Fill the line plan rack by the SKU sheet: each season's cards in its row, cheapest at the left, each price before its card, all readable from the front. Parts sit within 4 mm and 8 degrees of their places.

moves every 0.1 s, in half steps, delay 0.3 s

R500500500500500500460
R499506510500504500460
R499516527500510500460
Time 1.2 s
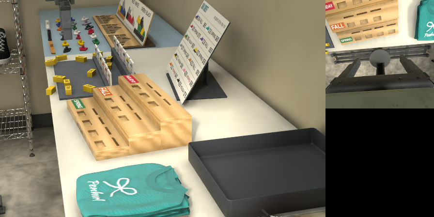C522 R440588588500600500525500403110e353509574

R499528545500516500472
R496538562500522500500
R497546577500524500500
R497552588500522500500
R496556592500522500500
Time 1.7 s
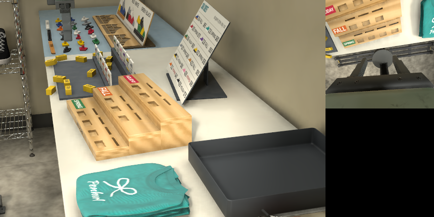C522 R439593595500600500516500401070e354509575

R496556592501522499500
R496556592501522499500
R496556592500522500500
R497556593501524501500
R496554592503524500500
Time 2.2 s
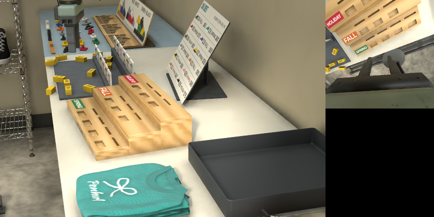C522 R438606617500600500496500400041e363512582

R496556592501522499500
R496556592500522500500
R496556592500522500500
R496554592501522499500
R496556592501522499500
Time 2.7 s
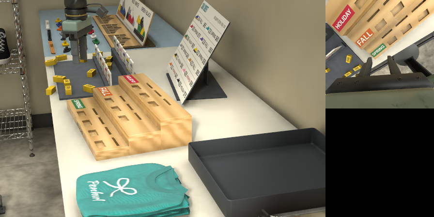C522 R437622643500600500474500404041e374519595

R496556592500522500500
R497554591500522500500
R497552588501524499500
R497548577501522499500
R496542562501520499500
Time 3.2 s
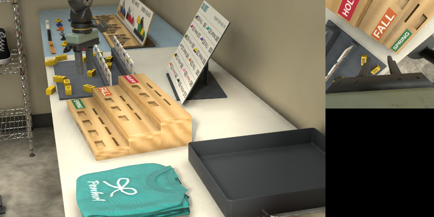C522 R436638669499600499453499412041e382532614

R499532545501516499500
R498524531500508500500
R499516518500504500500
hold
hold
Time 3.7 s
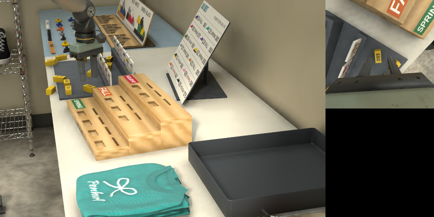C522 R435651690500600500436500423041e384546629

hold
R501502499
R500514497
R500528497501500501500
R500530497
R501526499
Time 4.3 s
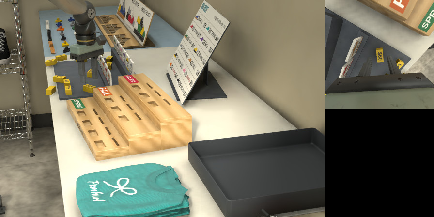C522 R435652691500600500435500424041e385548631

R500518500
R500512500
hold
R500502500
R500500500500500500471
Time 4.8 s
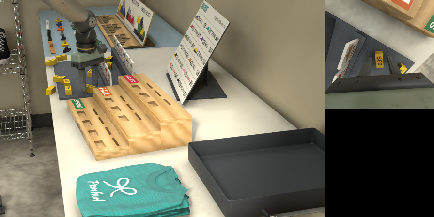C522 R435659690499600500435500424041e387551632

hold
hold
hold
R500498500
R501486499500498500500
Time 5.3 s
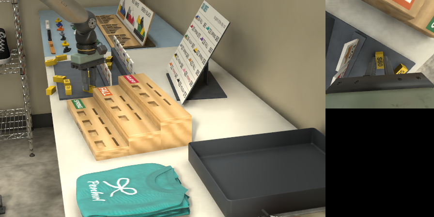C522 R435660690500600500435500424019e387551632

R504474496500494500500
R507472493500484500500
R508478491500474500500
R512480487500466500500
R516480482500464500500
R519480480500464500500
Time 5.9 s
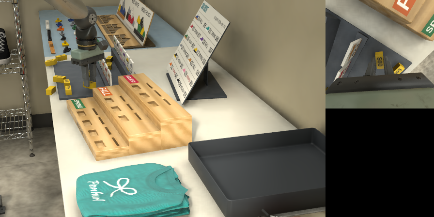C522 R435656690500600500438500421019e386549630

R521480478500464500500
R522480474500464500500
R525480474500464500500
R525480474500464500500
R526480472500464500500
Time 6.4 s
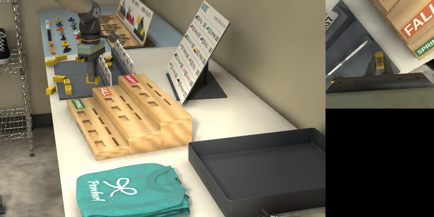C522 R440650685500600500471500404019e390546625

R523480472500464500500
R525480474500464500500
R525480474500464500500
R526480472500464500500
R523480472500464500500
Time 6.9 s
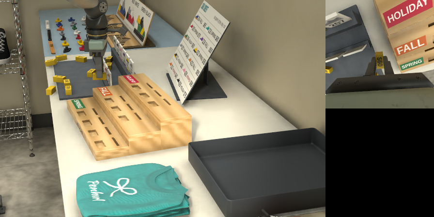C522 R447644677500600500506500400019e394544617

R525482474499464499500
R526484472500464500500
R527486471500464500500
R527492471500464500500
R527496471500464500500
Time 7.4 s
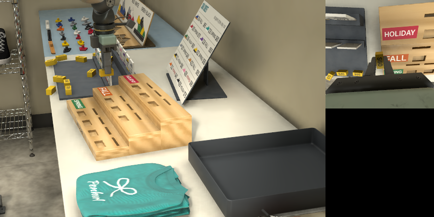C522 R454639670500600500540500408019e397542611

R527500468500464500500
R527500468500464500500
R527500471500464500500e520510472
R529500469500464500500
R529500469500464500500
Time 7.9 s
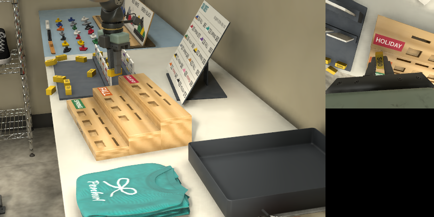C522 R462637661500600500569500428019e401543604

R527500471500464500500
R526502472499464499500
R523502475500464500500
R520500475500464500500
R519500477501464499500
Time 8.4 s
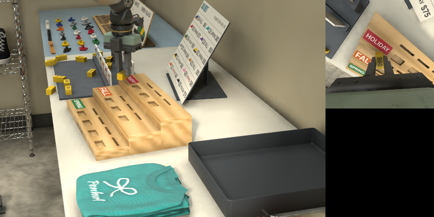C522 R470637653499600500590500457019e406545597

R518500481501464499500
R516500482500464500500
R514500485500464500500
R512500487500464500500
R511500488500464500500
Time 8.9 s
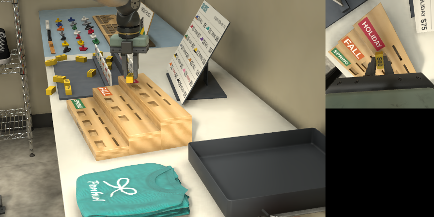C522 R475637646500600500600500491019e410548592

R508500491500466500500
R507500493500472500500
R505500494500478500500
R503500497
R500500500
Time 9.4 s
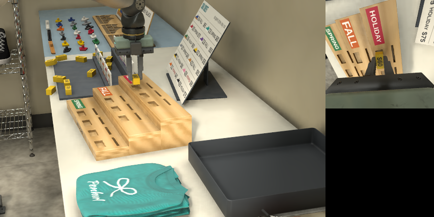C522 R478637643500600500597500522019e412550588

hold
hold
R499506501499498499500
R497512503
R497512503
R499512501
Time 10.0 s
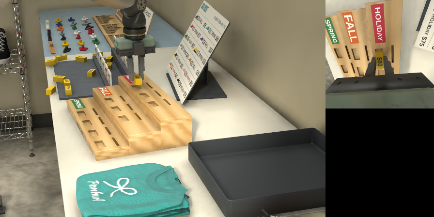C522 R479637642500600500594500535019e413550587

R500514500
R500516500
R500514500
R500510500
hold
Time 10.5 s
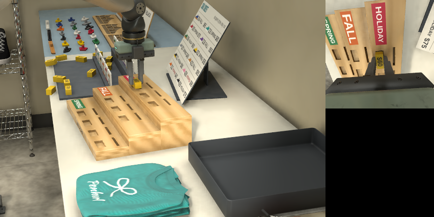C522 R479640643500600500593500536019e413551588

hold
R500502500500500500523
hold
hold
hold
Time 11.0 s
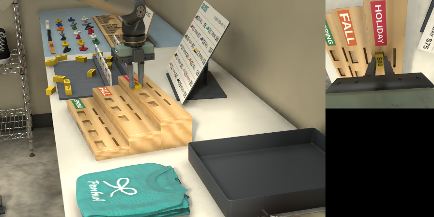C522 R479642643500600500593500536019e414552588

R500496500
R497482503
R493466507500496500500
R481464520500490500500
R466472536500484500500
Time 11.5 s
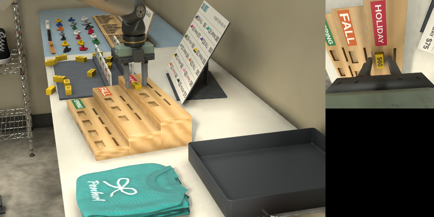C522 R479642643500600500593500536042e414552588

R448490553500482500500
R436504566500480500500
R429512573500480500500
R427514574500480500500e488498533
R429514576500480500500e490502534
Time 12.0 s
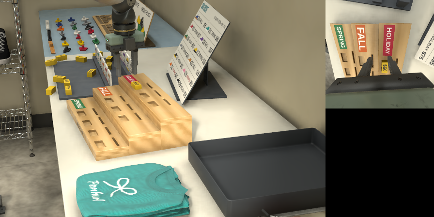C522 R471635650501600500589500545042e410547591

R429516576500480500500
R426518576500480500500
R427520574500480500500
R427520574501480501500
R427520574501480501500
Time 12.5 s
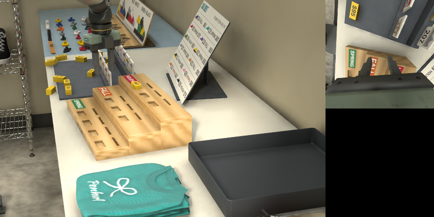C522 R449640673501600500577500564042e406546601

R427520574500482500500
R429520576500482500500
R429518576500480500500
R427518574500480500500
R430520572500480500500
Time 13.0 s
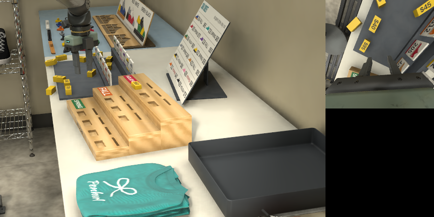C522 R431645692501600500565500576042e401550614

R434518567500480500500
R442514558501480501500
R455512548501480501500
R469510534500484500500
R478506523500488500500
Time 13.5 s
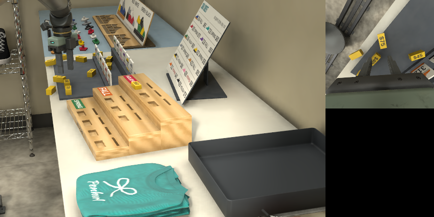C522 R411650712500600499550500587042e394558630

R489502512
R497502503
hold
hold
R501514496
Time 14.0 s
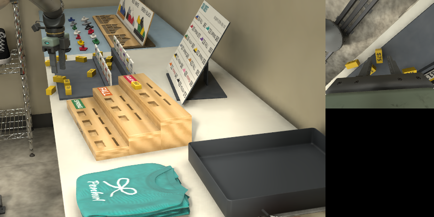C522 R402652721500600500538500593042e391563637

R501528496
R501532496
R501526499
R500518500
R500510500
R500504500
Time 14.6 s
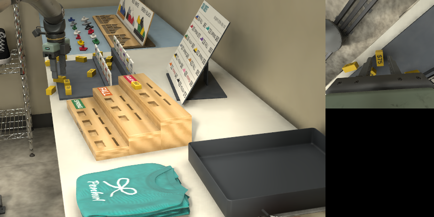C522 R403658720500600500538500593042e392564637

hold
R500500500500500500471
hold
hold
hold
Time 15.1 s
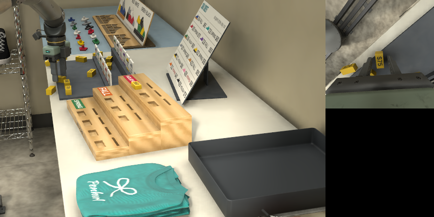C522 R403660720500600500538500593042e392566638

R500496500
R500482500e504494493
R503466497500502500500
R514452485500508500500
R523446472500512500500
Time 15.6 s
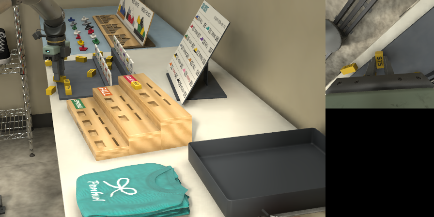C522 R403659720500600500538500593019e392566638

R539456452500514500500
R555472436500516500500
R564482426500518500500
R567486423499518501500
R565486421499516501500
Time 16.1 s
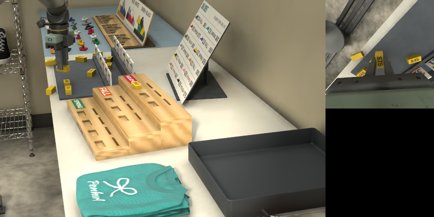C522 R410647712500600500547500588019e394557630

R567486423500516500500
R567486423500518500500
R567488420500518500500
R567486420499516499500
R567486423500516500500e517490447
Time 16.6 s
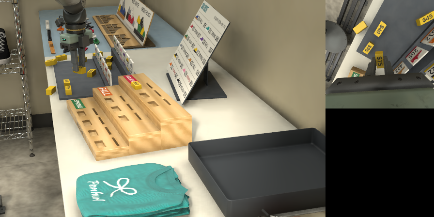C522 R428643690500600500561500579019e400548614

R567488423499516501500e517494447
R568488421499518501500e515494451
R567486423500518500500
R565486421499516499500
R565486421499516499500
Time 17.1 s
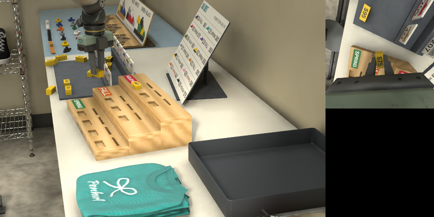C522 R447639668500600500573500568019e404544599

R567486423500516500500
R568488421500518500500
R568492421500518500500
R564498426500516500500
R560504430500516500500
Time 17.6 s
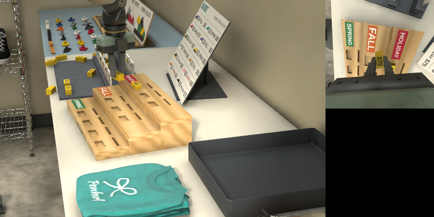C522 R466636647500600500583500556019e408543587

R550506440499518499500
R542508452499516499500
R530508465500514500500
R520506475500510500500
R511502488
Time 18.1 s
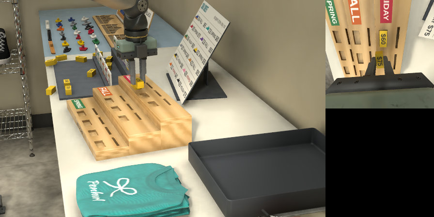C522 R482636628500600500591500541019e412547579

hold
hold
R499500501
hold
hold
R497510500501502499500
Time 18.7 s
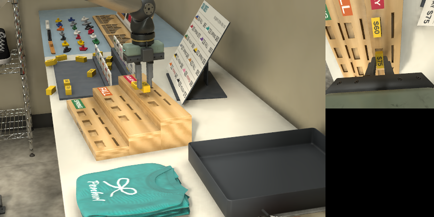C522 R486637623500600500593500536019e414550578

R497522500
R499524501
R499520501
R500514500
R501508499
R500504500
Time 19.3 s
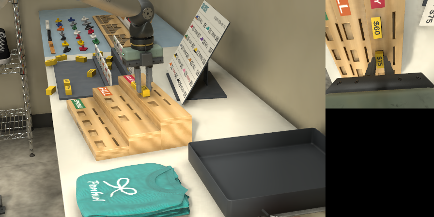C522 R486640623500600500594500535019e414550578

hold
hold
R500502500500500500523
hold
hold
hold
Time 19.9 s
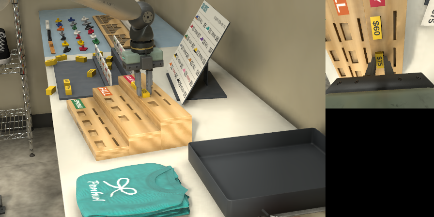C522 R486642624501600500594499535019e415551578

R496492504
R486478512500498500500
R468472522494492497500
R450474536486484495500
R435482549481478494500
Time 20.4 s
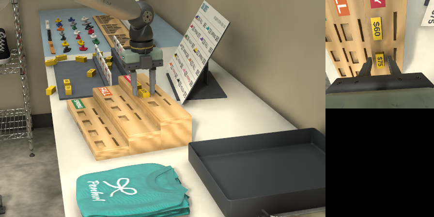C522 R485642624500600500594499535042e415551578

R425492556481474491500e463464542
R421502561481474488524e462470547
R420510562481474488500e464476554
R419516563481474488500e465482558
R420518562483476486500
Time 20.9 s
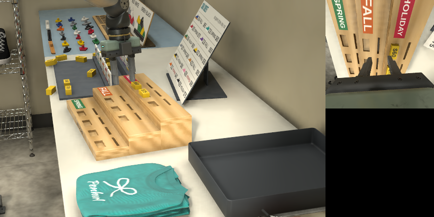C522 R471637635507599489587499550042e406541586

R421520563483476486500
R423518562482474484500
R421520563485474483500
R421520563485474483500
R423520565485474483500
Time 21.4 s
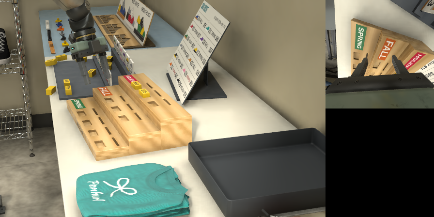C522 R448641652524594475572499569066e396536602

R421518566487474482500
R423518565488476481500
R424520566489474479500
R423520568491474480500
R426516565491474480500e458530559
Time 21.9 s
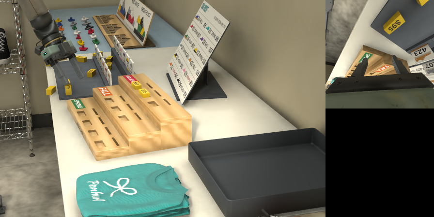C522 R424647672549583472550500587066e384538620

R434514559492474479500
R445512550494474478500
R457508540497478480500
R471506528497482486500
R484502518497488489500
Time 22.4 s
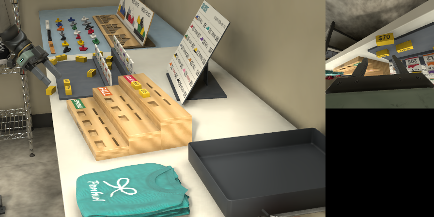C522 R404651689570568481527500596066e372545637

hold
R499500501500498500500
R501500499
hold
R503510500
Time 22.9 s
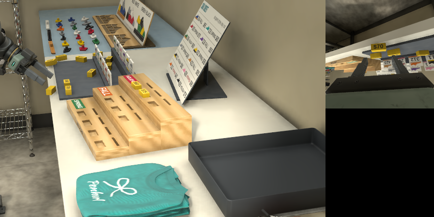C522 R398652695579560488515500599066e364549644

R504528498
R504538498
R501536499
R500528500
R500518500
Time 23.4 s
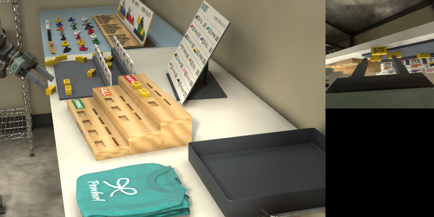C522 R399656694579560488515500599066e364550645

R500510500
hold
hold
R500500500500500500471
hold
